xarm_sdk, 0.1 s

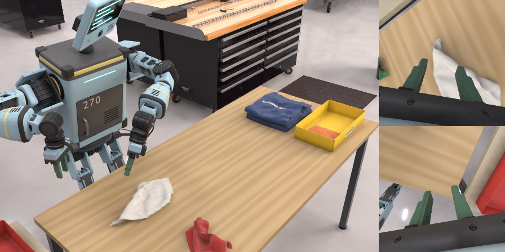R 354 -383 252, -1 0 -100, 51 -86 0, 34. L 482 -177 204, 0 -49 -87, -72 61 -34, 50. Base. Camera 1522 -909 1138, -59 62 -51, 73 68 -2
right.set_servo_cartesian([354.3, -382.5, 251.8, -179.9, 0.4, 30.8])
right.set_gripper_position(260)
left.set_servo_cartesian([481.8, -176.5, 203.7, -158.9, -20.8, -137.9])
left.set_gripper_position(385)
base.move(0.0, 0.0, 0.0)

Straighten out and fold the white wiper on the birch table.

left.set_servo_cartesian([480.2, -155.4, 216.9, -160.6, -15.5, -144.3])
left.set_gripper_position(381)
base.move(0.0, 0.2, 0.0)
